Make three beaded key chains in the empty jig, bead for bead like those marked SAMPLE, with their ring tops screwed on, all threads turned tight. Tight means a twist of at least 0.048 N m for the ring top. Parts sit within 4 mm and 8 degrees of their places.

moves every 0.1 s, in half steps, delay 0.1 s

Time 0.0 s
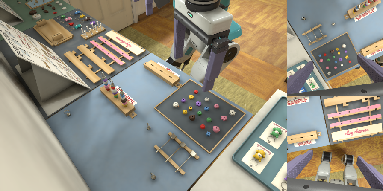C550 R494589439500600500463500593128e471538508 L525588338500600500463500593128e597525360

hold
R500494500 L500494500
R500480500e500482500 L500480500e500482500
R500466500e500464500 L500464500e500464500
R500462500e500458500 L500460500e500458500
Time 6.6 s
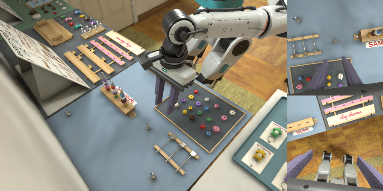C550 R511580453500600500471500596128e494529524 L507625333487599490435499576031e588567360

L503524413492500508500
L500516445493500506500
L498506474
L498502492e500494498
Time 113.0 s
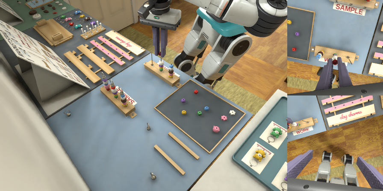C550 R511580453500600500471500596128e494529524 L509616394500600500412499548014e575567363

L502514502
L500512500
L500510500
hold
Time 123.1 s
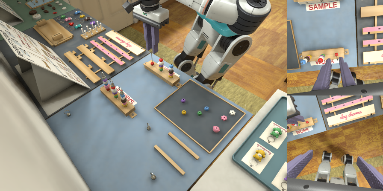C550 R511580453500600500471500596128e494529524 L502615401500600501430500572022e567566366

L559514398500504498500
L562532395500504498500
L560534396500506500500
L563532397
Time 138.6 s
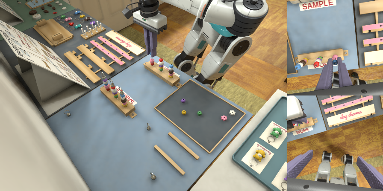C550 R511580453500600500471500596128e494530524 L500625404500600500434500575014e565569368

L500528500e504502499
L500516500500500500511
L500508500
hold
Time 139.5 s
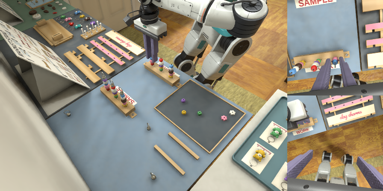C550 R511580453500600500471500596128e494529524 L500629404500600500434500575025e565570368

L506426492
L518412481
L543438455500494500500
L569476433500490500500
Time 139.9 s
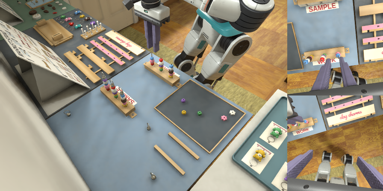C550 R511580453500600500471500596128e494529524 L503613401499600500434500575025e566565366

L580508420500490500500
L580524420502492498500
L580530420502492498500
L580532420500490500500
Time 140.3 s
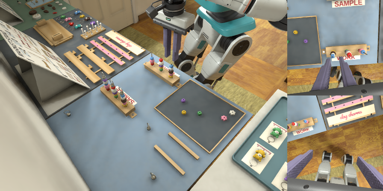C550 R511580453500600500471500596128e494529524 L523616382500600501428499569025e593560358

L580532420500490500500
L580530420500490498500
L581530422500490498500
L580532420500492498500
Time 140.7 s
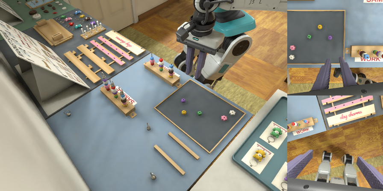C550 R511580453500600500471500596128e494529524 L540623364500600501423499563025e615551359

L580530420500492500500
L578530420498490500500
L577530423498490500500e548472520
L572528428500492500500
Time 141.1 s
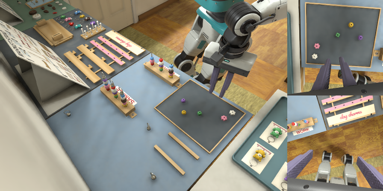C550 R511580453500600500471500596128e494529524 L556629349500600500419500559025e626544362

L553520447500494500500
L537512465
L518506481498498498500
hold
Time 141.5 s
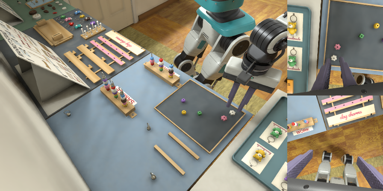C550 R511580453500600500471500596128e494530524 L566633338500600501417499556025e632541365

hold
hold
L498514502
L498528502
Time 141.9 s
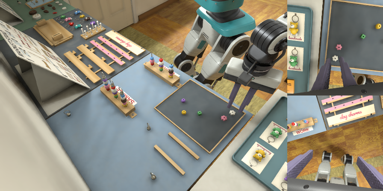C550 R511580453500600500471500596128e494529524 L566633338500600500417500555025e632540365

L500530500
L502524500
L500520500
L500518500
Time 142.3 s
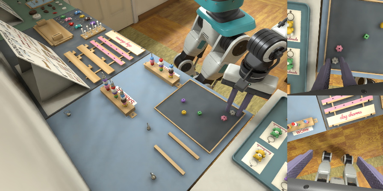C550 R511580453500600500471500596128e494529524 L566639338500600500417500555025e630542364

L500512500
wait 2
L500498500500500500488
hold
L500500500
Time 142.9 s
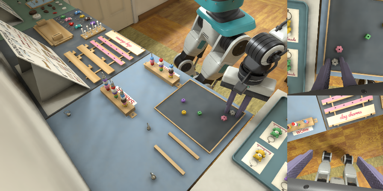C550 R511580453500600500471500596128e494529524 L566641338500600500417500555025e630542364

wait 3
L500500500500500500494
hold
hold
L493482506
L483462516500502500500
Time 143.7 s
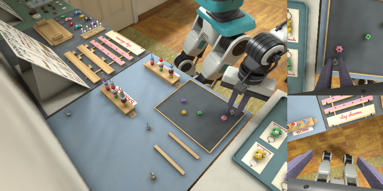C550 R511580453500600500471500596128e494530524 L566641338500600500417500555016e630542364

L460452540502512500500
L436452562502522500500
L422458573500526498500
L417464578500526500500
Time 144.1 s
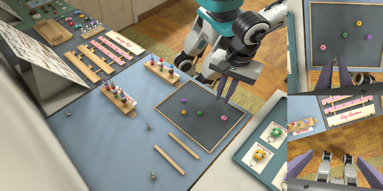C550 R511580453500600500471500596128e494529524 L556630348500600500424500565016e628543363

L418466580502526500500
L418466582502526500500
L416466583500526500500
L416466581500526500500e406540491
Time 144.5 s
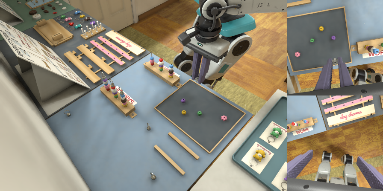C550 R511580453500600500471500596128e494529524 L537623366500600500438500579016e614552359

L416466581500526500500e395528497
L416468581500526500500e389528507
L416470581500526500500e385528518
L416476581502526502500e391518525
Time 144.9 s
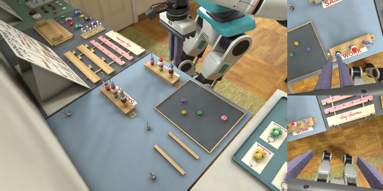C550 R511580453500600500471500596128e494530524 L519615384501600500455501589016e591560358

L418490580500526502500e395512532
L423502575500524500500
L441510557500518502500
L463514535500512502500
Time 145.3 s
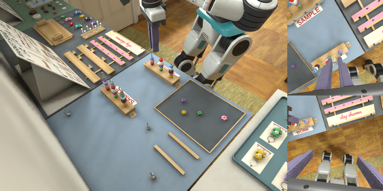C550 R511580453500600500471500596128e494529524 L500614402501600500474500597016e564564367

L481510517
hold
L500500500500500502500
hold
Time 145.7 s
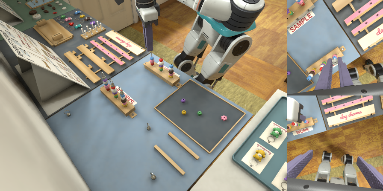C550 R511580453500600500471500596128e494529524 L498615405500600500476500597016e562565369

hold
L506510501
L512518499
L512518499500502500500
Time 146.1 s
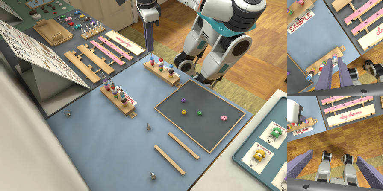C550 R511580453500600500471500596128e494529524 L499617405500600500476500597016e563566368

L506514501
L502512502
L500510500
hold
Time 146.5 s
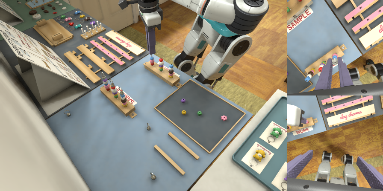C550 R511580453500600500471500596128e494529524 L500619405500600500477500597016e564567368

hold
L500500500
hold
L500502500
L500514500
L500528500
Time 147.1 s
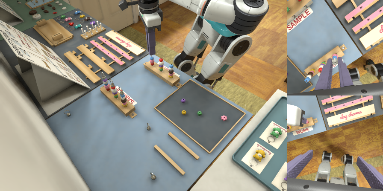C550 R511580453500600500471500596128e494529524 L500620405500600500477500597016e564567368

L500528500
L500520500500500500511
L500510500
hold
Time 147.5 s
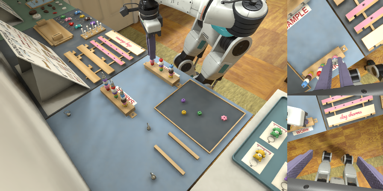C550 R511580453500600500471500596128e494529524 L500626405500600500477500597016e565569368

L500500500
hold
hold
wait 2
L502480498
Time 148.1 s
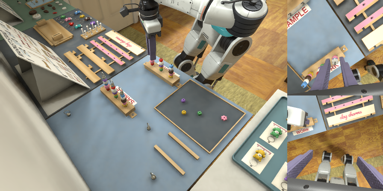C550 R511580453500600500471500596128e494529524 L500626405500600500477500597027e565569368

L505460493
L516446470500498500500
L530446442500496500494
L543470420500494500500
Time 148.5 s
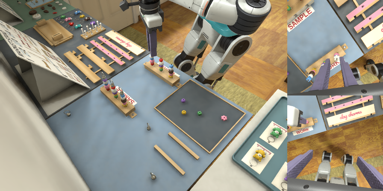C550 R511580453500600500471500596128e494529524 L502617400500600500476500597027e569565365

L550498406500492500500
L553512400502492500500e584484474
L553518400500492500500e581478479
L552530404500494498500
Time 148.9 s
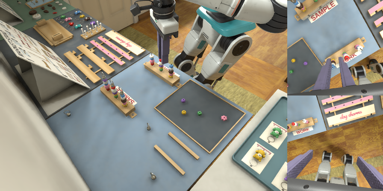C550 R511580453500600500471500596128e494529524 L512615382500600501471499596021e583562360

L549542409500494498500
L542554416498492500500
L535562430498492500500
L526552451
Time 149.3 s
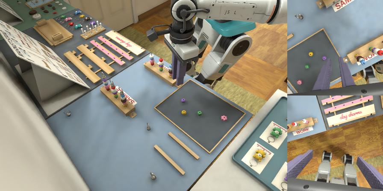C550 R511580453500600500471500596128e494529524 L524626360500600500465500594021e600560358

L516536470498498500500
L507518486
hold
hold
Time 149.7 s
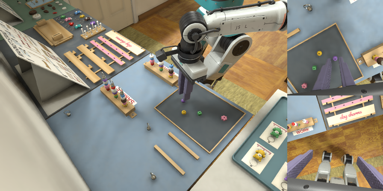C550 R511580453500600500471500596128e494529524 L527633354500600500464500593021e602560358

hold
L500514500
L500526500
L500528502
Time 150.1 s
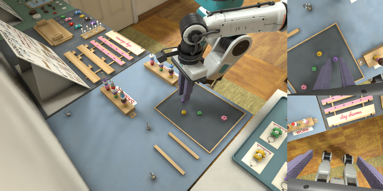C550 R511580453500600500471500596128e494529524 L527635354500600500464500593021e602560358

L500524502
L500522500
L500520500502498500500
L500512500
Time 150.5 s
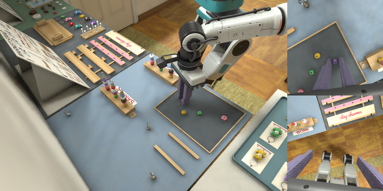C550 R511580453500600500471500596128e494529524 L527640354500600500464500593021e601562358

L500504500500500500500
hold
L500498500500500500489
hold
hold
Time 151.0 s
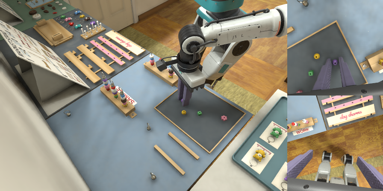C550 R511580453500600500471500596128e494529524 L527641354500600500463500593021e601562358

L500500500
hold
L500500500500500500495
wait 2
L497484505
L493464514
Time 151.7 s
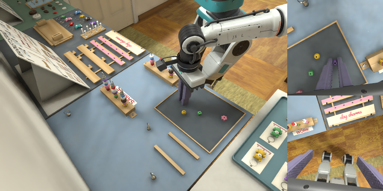C550 R511580453500600500471500596128e494529524 L527641354500600501463500593014e601562358

L481448535
L468442557
L457440573
L453444583e446504504
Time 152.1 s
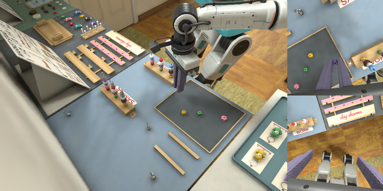C550 R511580453500600500471500596128e494529524 L521629364500600500463500593014e598562358

L454446584e436498507
L454448584e429502512
L452454585500502500500
L450462587
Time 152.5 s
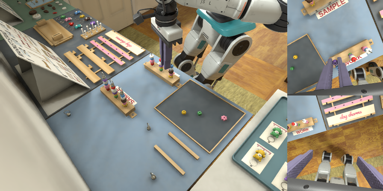C550 R511580453500600500471500596128e494529524 L511617382500600500463500593014e584562360

L450480587
L453496583
L465508561
L478510540
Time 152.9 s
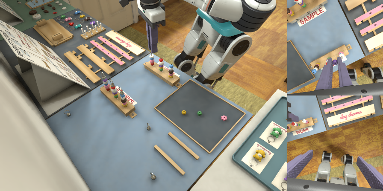C550 R511580453500600500471500596128e494529524 L500614402501600500464500593014e564565367

L490508519
hold
hold
hold
